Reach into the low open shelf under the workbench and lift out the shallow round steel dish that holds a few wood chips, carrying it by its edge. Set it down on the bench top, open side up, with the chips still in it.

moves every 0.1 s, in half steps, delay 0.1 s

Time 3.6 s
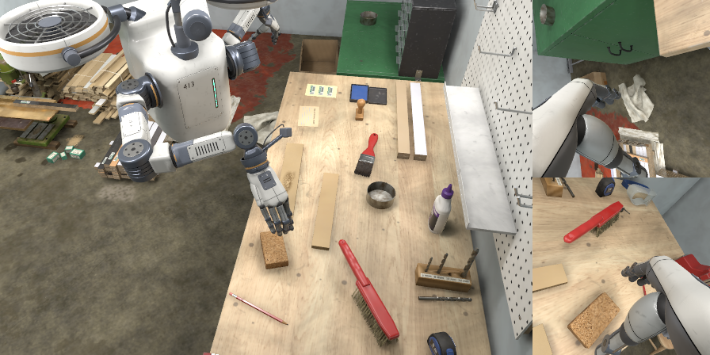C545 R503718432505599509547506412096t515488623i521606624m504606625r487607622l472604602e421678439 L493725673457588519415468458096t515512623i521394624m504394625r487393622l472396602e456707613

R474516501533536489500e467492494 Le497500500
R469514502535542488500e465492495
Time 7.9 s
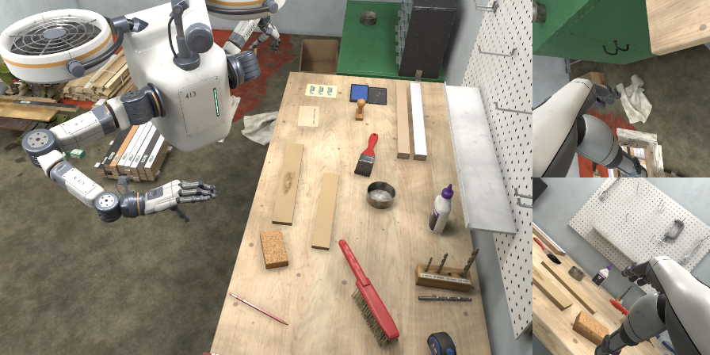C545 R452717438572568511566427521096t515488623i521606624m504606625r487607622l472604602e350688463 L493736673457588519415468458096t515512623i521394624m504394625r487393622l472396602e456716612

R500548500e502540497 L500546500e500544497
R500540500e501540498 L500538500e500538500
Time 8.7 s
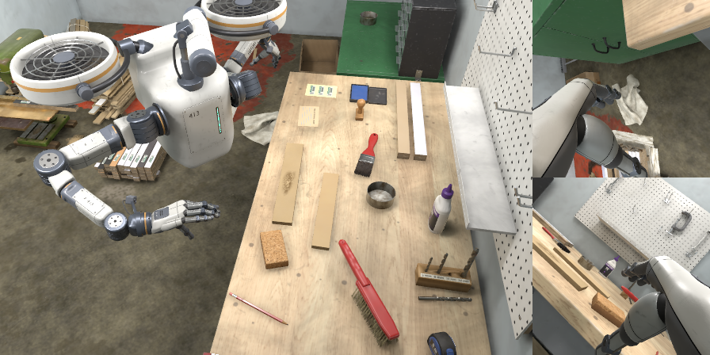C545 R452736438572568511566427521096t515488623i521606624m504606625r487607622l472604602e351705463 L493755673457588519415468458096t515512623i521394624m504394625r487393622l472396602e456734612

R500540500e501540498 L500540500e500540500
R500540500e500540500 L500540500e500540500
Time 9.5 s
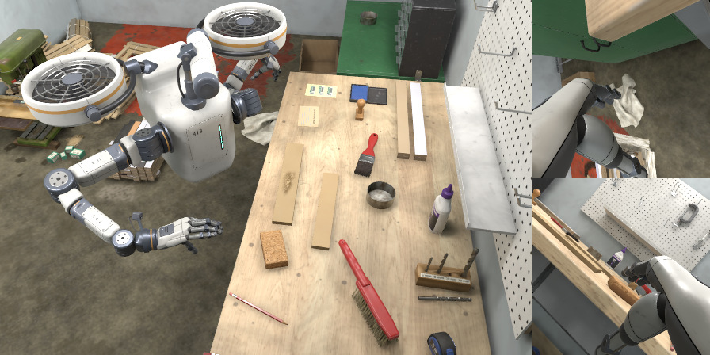C545 R452754438572568511566427521096t515488623i521606624m504606625r487607622l472604602e351723463 L493772673457588519415468458096t515512623i521394624m504394625r487393622l472396602e456752612

R500538500e500540500 L501538498e500540500
R500538500e500540500 L500538500e500540500
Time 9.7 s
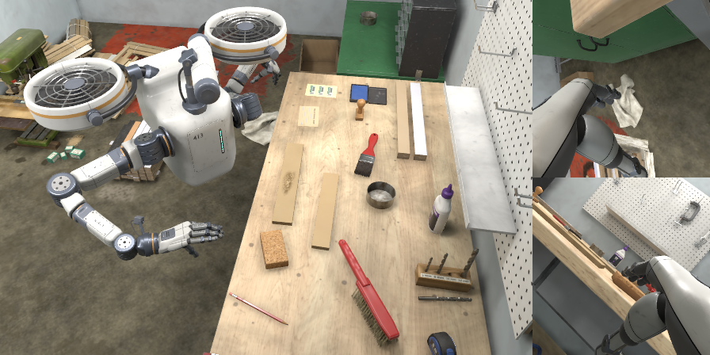C545 R452758438572568511566427521096t515488623i521606624m504606625r487607622l472604602e351727463 L493777673457588519415468458096t515512623i521394624m504394625r487393622l472396602e456756612

R500540500e500540500 L500540500e500540500
R500540500e500540500 L500540500e500540500
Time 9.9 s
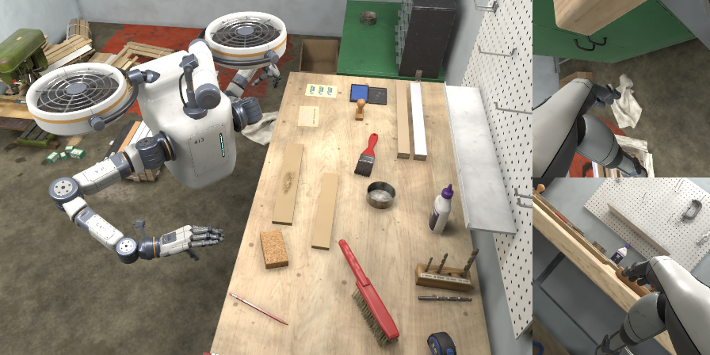C545 R452761438572568511566427521096t515488623i521606624m504606625r487607622l472604602e351732463 L493780673457588519415468458096t515512623i521394624m504394625r487393622l472396602e456760612

R500538500e500540500 L500538500e500540500
R500540500e500540500 L500540500e500540500
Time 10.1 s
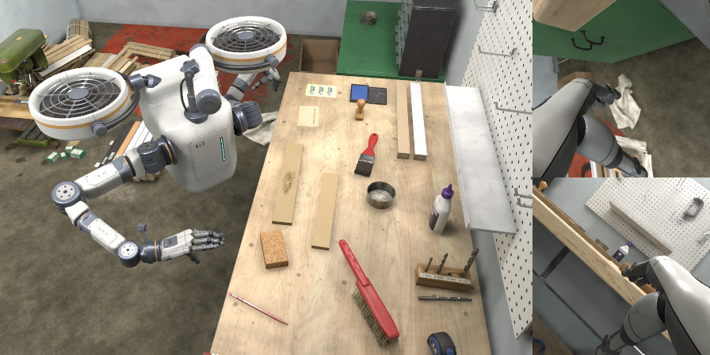C545 R452767438572568511566427521096t515488623i521606624m504606625r487607622l472604602e351736463 L493785673457588519415468458096t515512623i521394624m504394625r487393622l472396602e456765612

R500540500e500540500 L500540500e500540500
R500538500e500540500 L500538500e500540500
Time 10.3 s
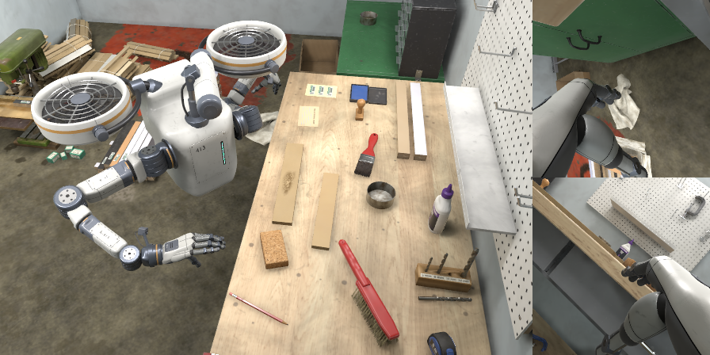C545 R452771438572568511566427521096t515488623i521606624m504606625r487607622l472604602e350740463 L493790673457588519415468458096t515512623i521394624m504394625r487393622l472396602e456769612

R500540500e500540500 L500540500e500540500
R500542500e501540498 L500542500e500540500
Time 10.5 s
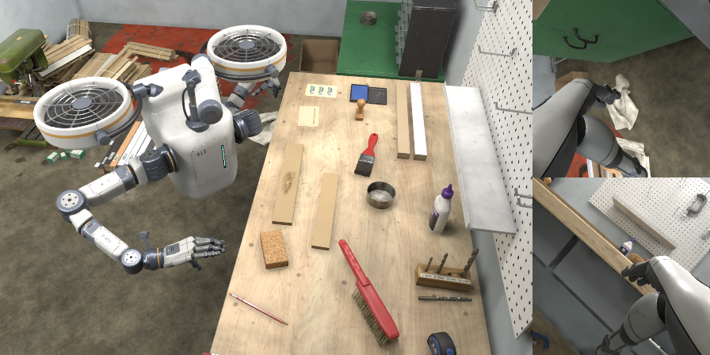C545 R452776438572568511566427521096t515488623i521606624m504606625r487607622l472604602e350745463 L493794673457588519415468458096t515512623i521394624m504394625r487393622l472396602e456774612

R500540500e500540500 L500540500e500540500
R500538500e500540500 L500538500e500538500
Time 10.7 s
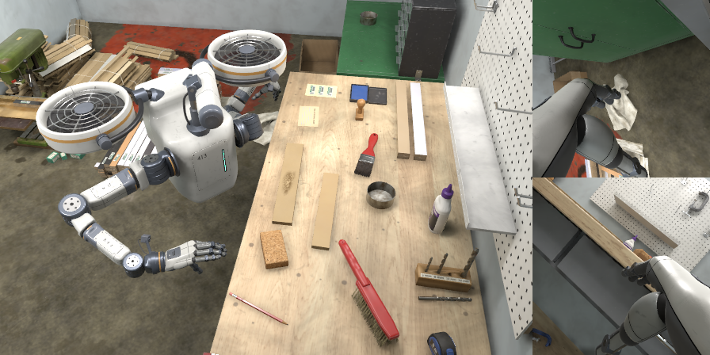C545 R452780438572568511566427521096t515488623i521606624m504606625r487607622l472604602e351749463 L493799673457588519415468458096t515512623i521394624m504394625r487393622l472396602e456778612

R500538500e500540500 L500538500e500540500
R500540500e500540500 L500540500e500540500
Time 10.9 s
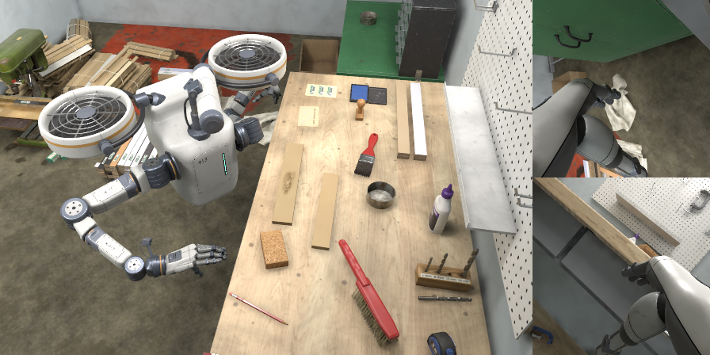C545 R452783438572568511566427521096t515488623i521606624m504606625r487607622l472604602e351754463 L493802673457588519415468458096t515512623i521394624m504394625r487393622l472396602e456783612

R500542500e500540500 L500542500e500540500
R500540500e500540500 L500540500e500540500
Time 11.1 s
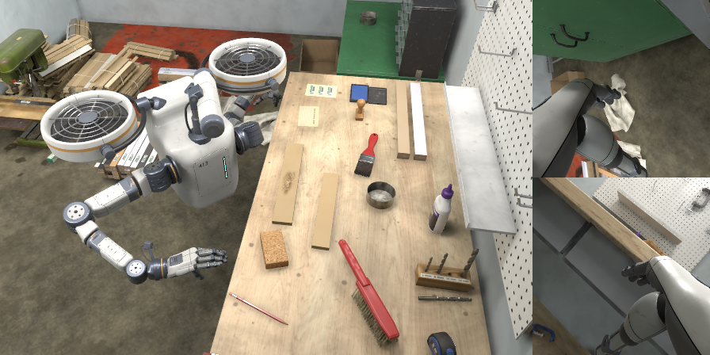C545 R452789438572568511566427521096t515488623i521606624m504606625r487607622l472604602e351758463 L493807673457588519415468458096t515512623i521394624m504394625r487393622l472396602e456787612

R500538500e500540500 L500538500e500540500
R500538500e500540500 L500538500e500540500
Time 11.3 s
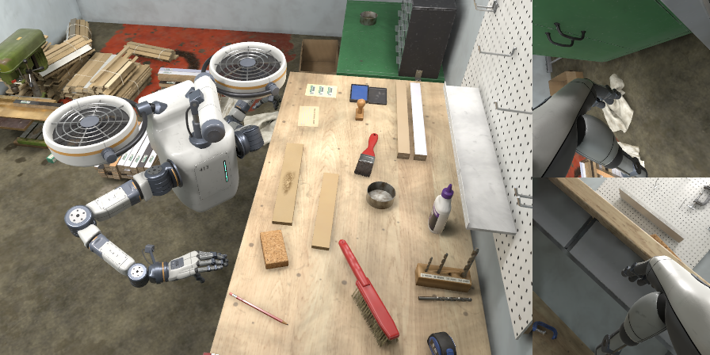C545 R452793438572568511566427521096t515488623i521606624m504606625r487607622l472604602e351762463 L493812673457588519415468458096t515512623i521394624m504394625r487393622l472396602e456791612

R500540500e500540500 L500540500e500540500
R500540500e500540500 L500540500e500540500
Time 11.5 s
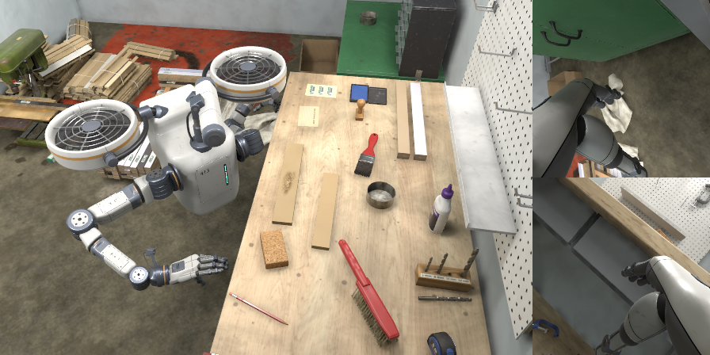C545 R452798438572568511566427521096t515488623i521606624m504606625r487607622l472604602e350767463 L493816673457588519415468458096t515512623i521394624m504394625r487393622l472396602e456796612

R500536500e500540500 L500536500e499538502
R500530500e499540502 L500530500e500536503
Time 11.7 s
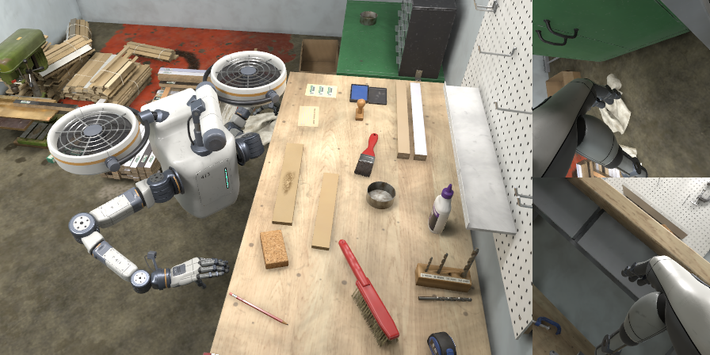C545 R452801438572568511566427521096t515488623i521606624m504606625r487607622l472604602e350771463 L493819673457588519415468458096t515512623i521394624m504394625r487393622l472396602e456800612

R500524500e499534502 L500524500e500528503
R500518500e500522500 L500518500e500520503
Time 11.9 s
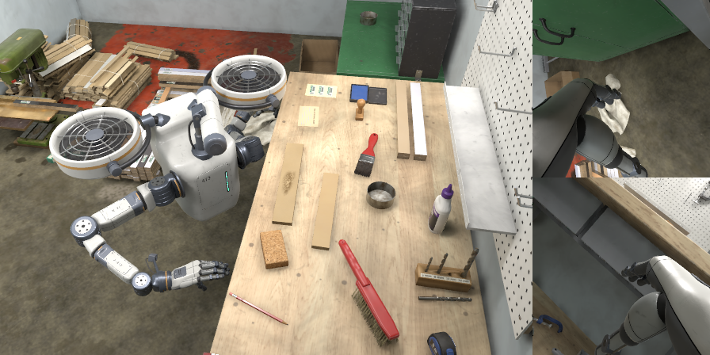C545 R452805438572568511566428521096t515488623i521606624m504606625r487607622l472604602e350776463 L493824673457588519415468458096t515512623i521394624m504394625r487393622l472396602e456804612

R500512500e500512500 L500512500e500512500
hold
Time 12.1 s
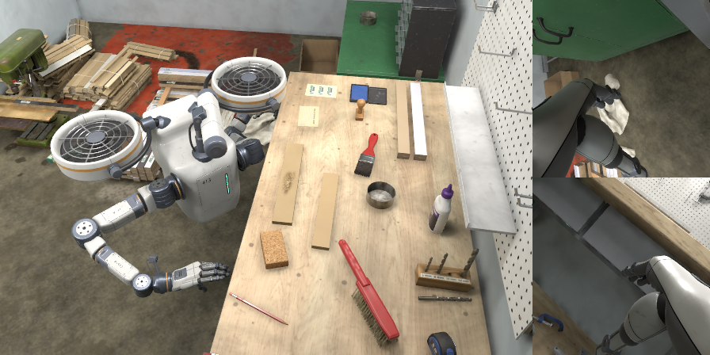C545 R452807438572568511566428521096t515488623i521606624m504606625r487607622l472604602e350778463 L493825673457588519415468458096t515512623i521394624m504394625r487393622l472396602e456806613

hold
hold
hold
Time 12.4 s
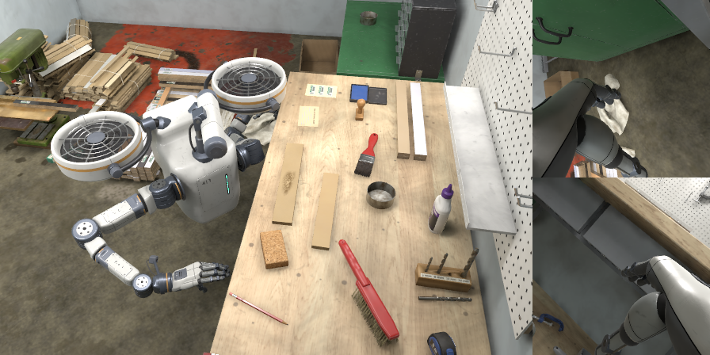C545 R452807438572568511566427521096t515488623i521606624m504606625r487607622l472604602e350779463 L493825673457588519415468458096t515512623i521394624m504394625r487393622l472396602e456807613

R500506500 L500506500
R500516500e500516500 L500516500e500516500
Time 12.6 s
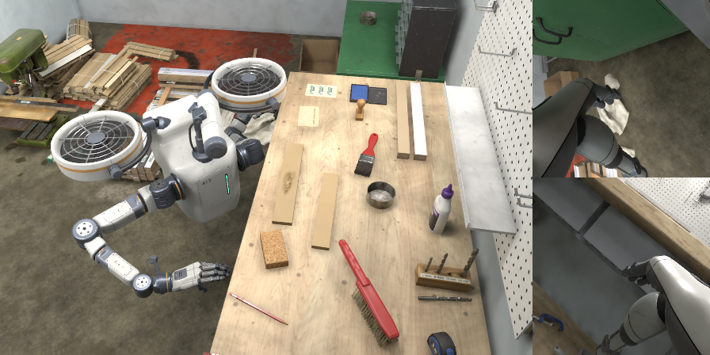C545 R452807438572568511566427521096t515488623i521606624m504606625r487607622l472604602e350779463 L493825673457588519415468458096t515512623i521394624m504394625r487393622l472396602e456807613

R500526500e500528500 L500526500e500526500
R500524500e500526500 L500524500e500526500
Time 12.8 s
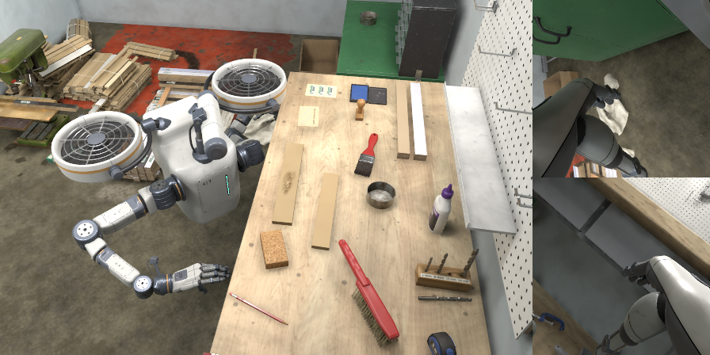C545 R452810438572568511566428521096t515488623i521606624m504606625r487607622l472604602e350780463 L493828673457588519415468458096t515512623i521394624m504394625r487393622l472396602e456808612

Re500512500 L500510500
hold
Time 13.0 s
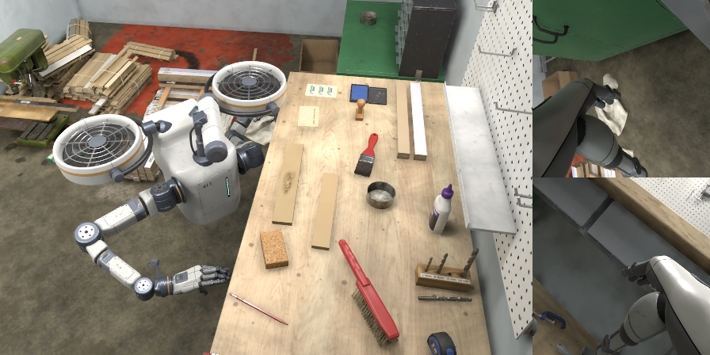C545 R452811438572568511566428521096t515488623i521606624m504606625r487607622l472604602e350783463 L493830673457588519415468458096t515512623i521394624m504394625r487393622l472396602e456811613

hold
hold
hold
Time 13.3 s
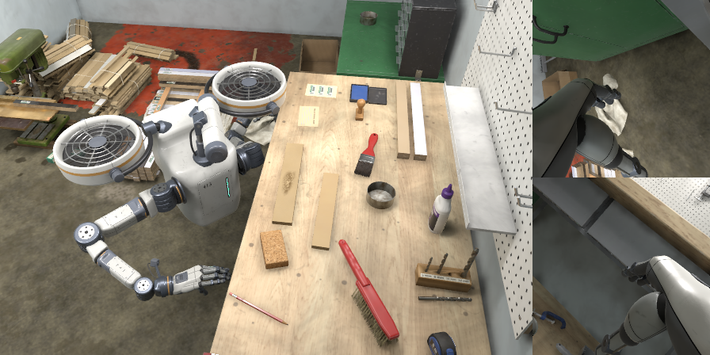C545 R452811438572568511566427521096t515488623i521606624m504606625r487607622l472604602e350783463 L493830673457588519415468458096t515512623i521394624m504394625r487393622l472396602e456811613

R506518509502502501500t500511501i500489501m500488500r500488500l500491504
R513536519500504503500
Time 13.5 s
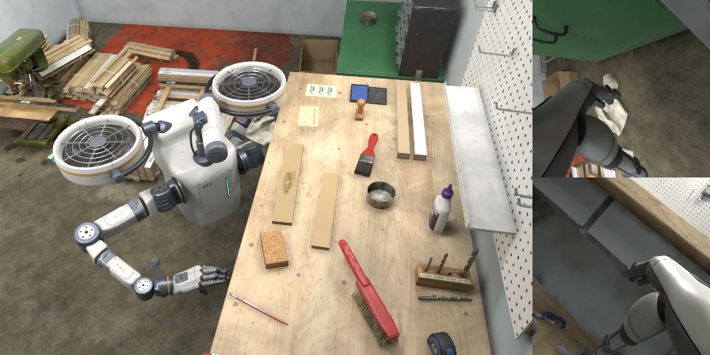C545 R452811438572568511566427521096t515488623i521606624m504606625r487607622l472604602e350783463 L493830673457588519415468458096t515512623i521394624m504394625r487393622l472396602e456811613

R520554531500506503500t500513501i500487500m500488500r500489500l500493503
R527568539502508504500t500512500i500489500m500488500r500488500l501493503
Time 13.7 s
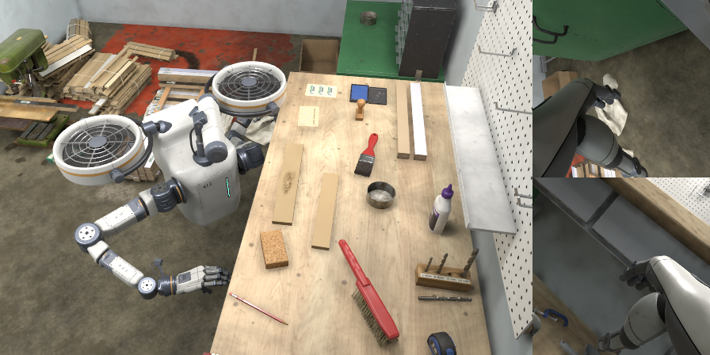C545 R453815440572569510567428520085t515497624i521596626m504597625r488597622l472597606e350784463 L493830673457588519415468458096t515512623i521394624m504394625r487393622l472396602e456811613

R533578543502510504500t500512500i500488500m500488500r500488500l501482503
R536582545502510504500t500512500i500488500m500488500r500489500l500481502
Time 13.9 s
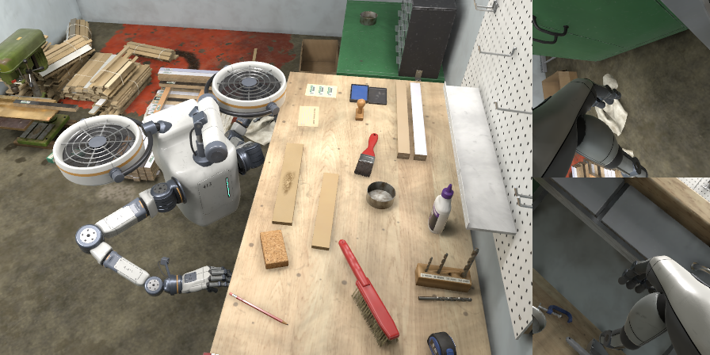C545 R457825445571570508568429516068t515505625i521587625m504588625r488589622l472592608e351784462 L493830673457588519415468458096t515512623i521394624m504394625r487393622l472396602e456812613

R539582545502510504500t500511500i500488500m500488500r500488500
R540582543499510504500t500510500i500488500m500488500r500488500l500490500
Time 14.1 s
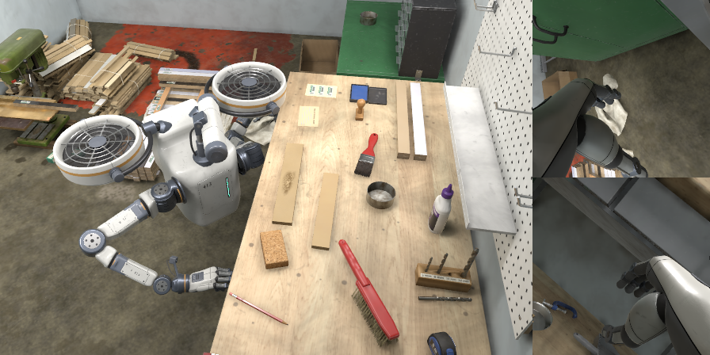C545 R461834450570571506570430513053t515512625i521580625m504581625r488582622l472577609e354785459 L493830673457588519415468458096t515512623i521394624m504394625r487393622l472396602e456812613

R542580545499510504500t500509500i500489500m500488500r500488500l500494500
R545578544501512506500t500509500i500495500m500495500r500495500e546558474
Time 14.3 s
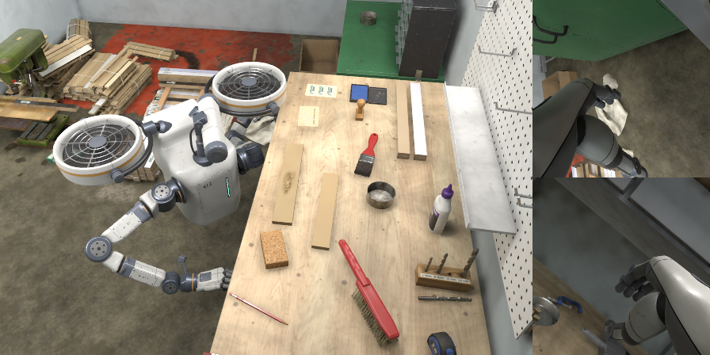C545 R466843455569572504571431510039t515519625i521572625m504573625r488574622l472572609e358789455 L493830673457588519415468458096t515512623i521394624m504394625r487393622l472396602e456812613

R549576542501512506500t500503500i500497500m500496500r500496500
R553578540499510504500t500504500
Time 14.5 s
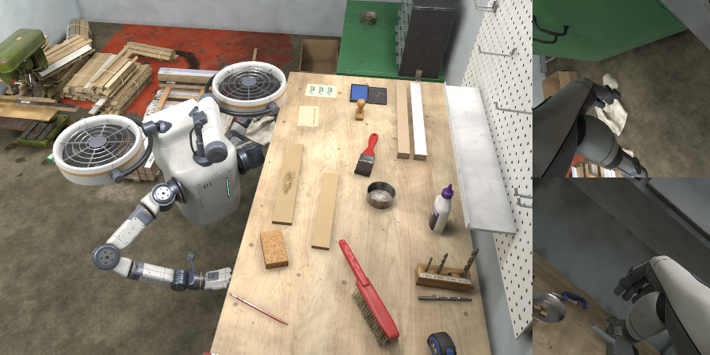C545 R471851460568573501573432506030t515524625i521568625m504569625r488570622l472570609e363795452 L493830673457588519415468458096t515512623i521394624m504394625r487393622l472396602e456811613

R554574538500510503500t500504499i500496499m500497499
R557572538500512503500t500501500i500499500m500499500
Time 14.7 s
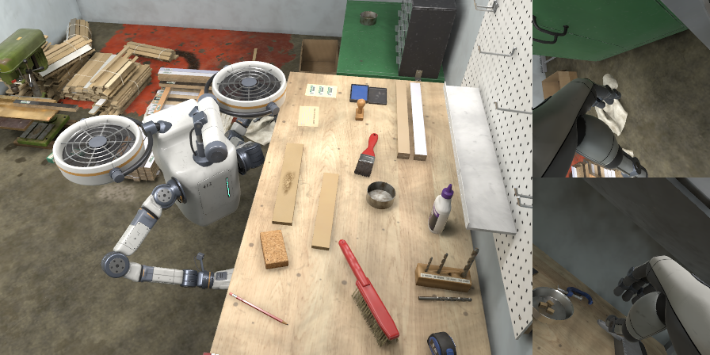C545 R476857463567574500574433504029t515524625i521568625m504568626r488568622l472570609e369804451 L493830673457588519415468458096t515512623i521394624m504394625r487393622l472396602e456811613

R558570539499512504500t500501500e566574507
R559570537501512506500m500501500e573566510
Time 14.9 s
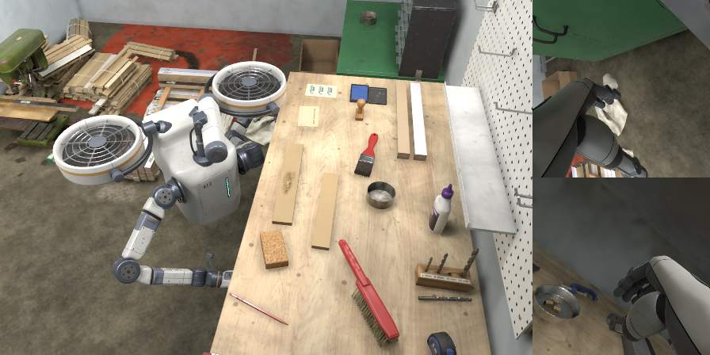C545 R484867468566575497575434499025t515526624i521566625m504567625r488568622l472570609e375813452 L493830673457588519415468458096t515512623i521394624m504394625r487393622l472396602e456811613

R562570537501510506500i500501500
R562568537500510503500
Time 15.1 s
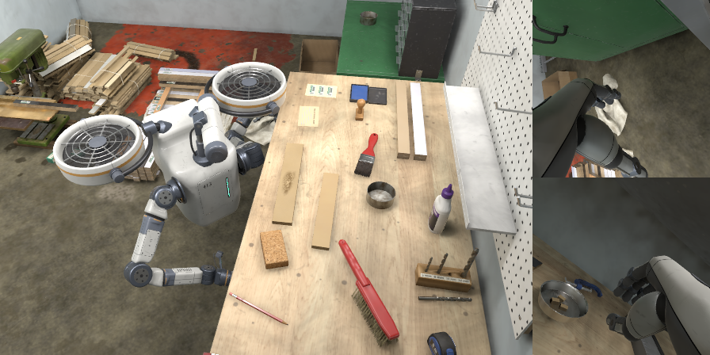C545 R491875473565576495576435495025t515527624i521567625m504567625r488568622l472570609e383820453 L493830673457588519415468458096t515512623i521394624m504394625r487393622l472396602e456812613

R562568537500510503500
R562568537501510506500
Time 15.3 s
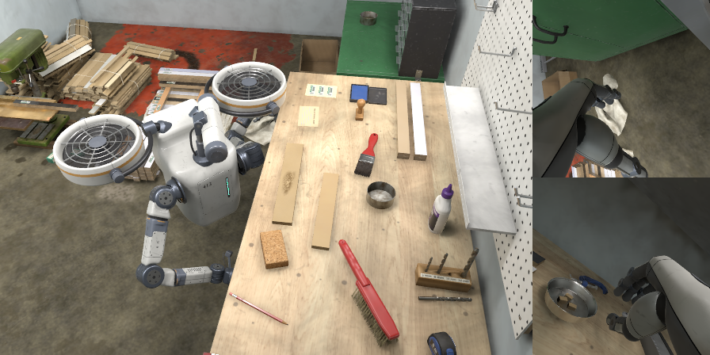C545 R498883477564577493576436492026t515527624i521567625m504567625r488568622l472570609e392827456 L493830673457588519415468458096t515512623i521394624m504394625r487393622l472396602e456811613

R559564534502510504500
R554556531502510504500
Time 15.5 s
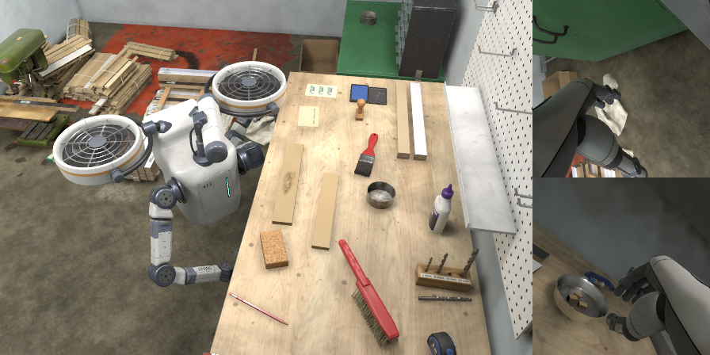C545 R504890481562578491577438489026t515527624i521567625m504567625r488568622l472570609e400834461 L493830673457588519415468458096t515512623i521394624m504394625r487393622l472396602e456811613

R540542523500508503500
R525526513
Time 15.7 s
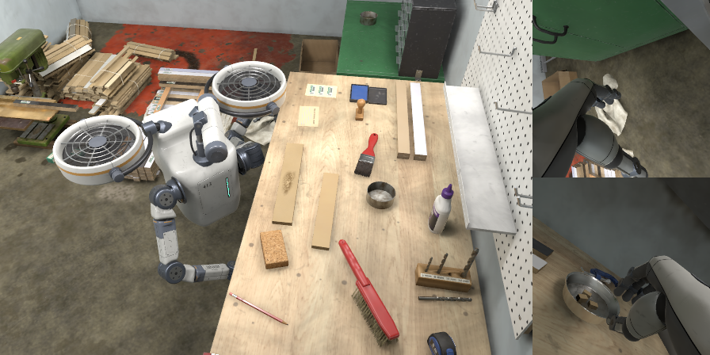C545 R510896484561579489578439486026t515527624i521567625m504567625r488568622l472570609e407838467 L493830673457588519415468458096t515512623i521394624m504394625r487393622l472396602e456812613

R511512505
hold
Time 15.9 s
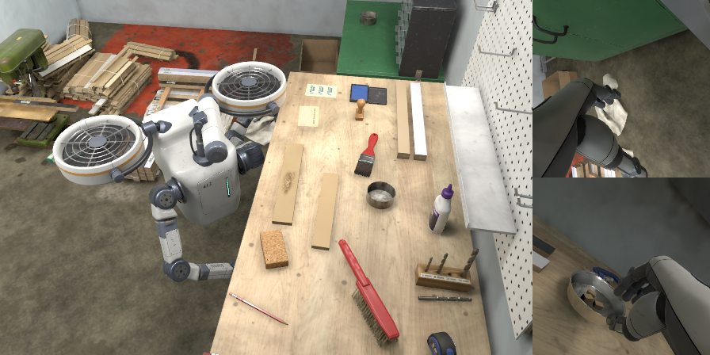C545 R512898485560579488577439485026t515527624i521567625m504567625r488568622l472570609e410840470 L493830673457588519415468458096t515512623i521394624m504394625r487393622l472396602e456811613

hold
hold
R507514497
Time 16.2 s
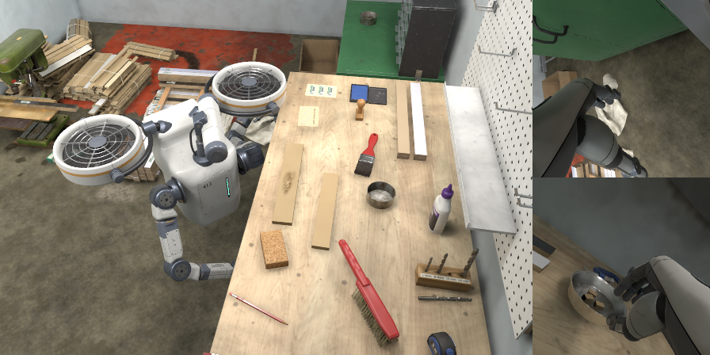C545 R512898485560579488578439485026t515527624i521567625m504567625r488568622l472570609e411840470 L493830673457588519415468458096t515512623i521394624m504394625r487393622l472396602e456811613

R515528496500502500500
R521538495
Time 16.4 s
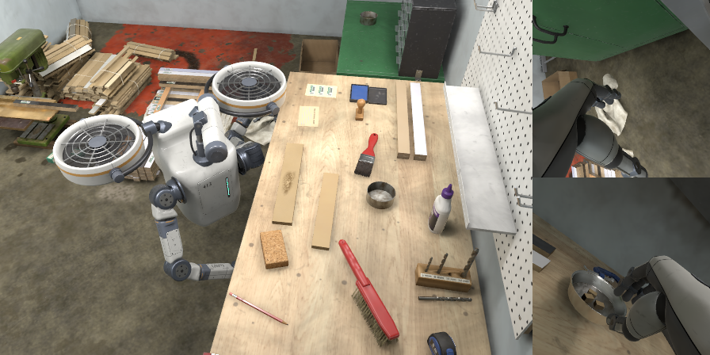C545 R513899485560579488577439485026t515527624i521567625m504567625r488568622l472570609e412840471 L493830673457588519415468458096t515512623i521394624m504394625r487393622l472396602e456811613

R523542495
R525544493
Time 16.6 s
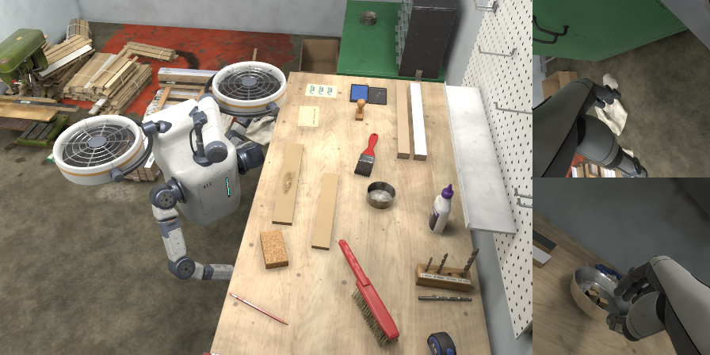C545 R515903484560579488577439485026t515527624i521567625m504567625r488568622l472570609e416841474 L493830673457588519415468458096t515512623i521394624m504394625r487393622l472396602e456812613

R525544493
R519534494
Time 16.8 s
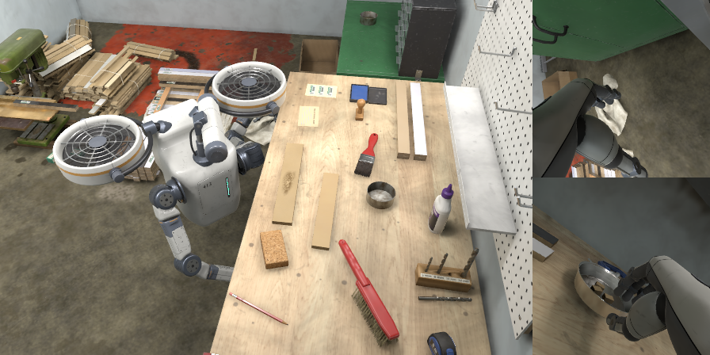C545 R518908484560579488577438485026t515527624i521567625m504567625r488568622l472570609e421841477 L493830673457588519415468458096t515512623i521394624m504394625r487393622l472396602e456812613

R513524495
R507514497
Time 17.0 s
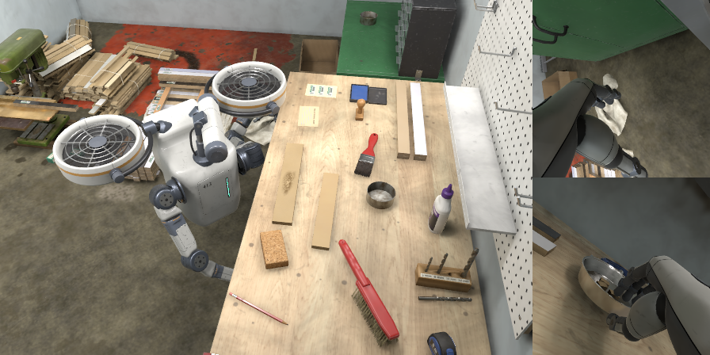C545 R520912483561579488577438485026t515527624i521567625m504567625r488568622l472570609e427841481 L493830673457588519415468458096t515512623i521394624m504394625r487393622l472396602e456812613

hold
hold
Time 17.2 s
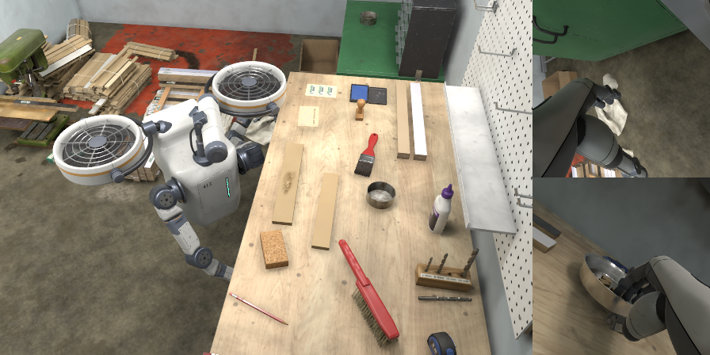C545 R521914482561579488577438485026t515527624i521567625m504567625r488568622l472570609e429841484 L493830673457588519415468458096t515512623i521394624m504394625r487393622l472396602e456812613

hold
Rt500505500i500495500m500496500r500495500l500495500
hold
